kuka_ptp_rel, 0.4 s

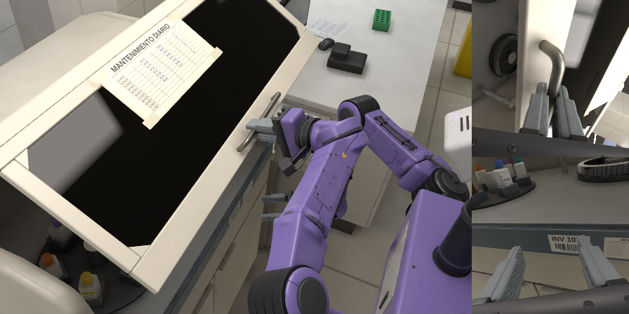R joints 105 34 -3 112 -80 96 140, 494 -297 26, 92 34 -20, 35 -94 0, 66. L joints 131 11 92 100 -86 -97 28, 490 -103 512, 90 -19 -38, 39 0 92, 12. Torso joints 834. Camera 252 587 1132, 27 -66 -70, -91 -42 5

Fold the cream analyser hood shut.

R: PTP_REL {A1 0.03, A2 -0.07, A3 -0.02, A4 -0.15, A5 0.12, A6 -0.18, A7 0.28}
L: PTP_REL {A1 -3.55, A2 -1.52, A3 -8.88, A4 11.40, A5 -11.64, A6 -0.53, A7 15.59}
L: GRIP(0.0)
